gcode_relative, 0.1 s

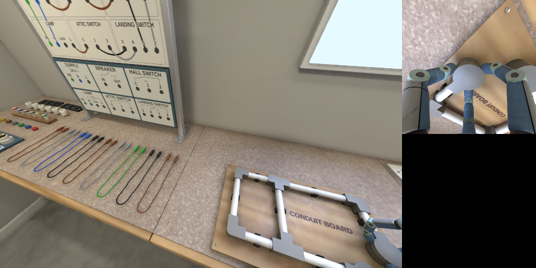R 225 -230 42, -1 0 -100, -14 99 0, 50, tips 0 -33 146, 28 16 146, -29 16 146. Base. Camera 87 224 483, 75 12 -65, 16 -99 0

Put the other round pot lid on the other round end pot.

G91 G1 X-0.1 Y0.1 Z2.4 A0.0 B0.0 C0.0 S53.8
M100 (thumb) 0.0 -2.3 0.2
M100 (index) 2.0 1.3 0.1
M100 (middle) -1.3 1.1 0.1
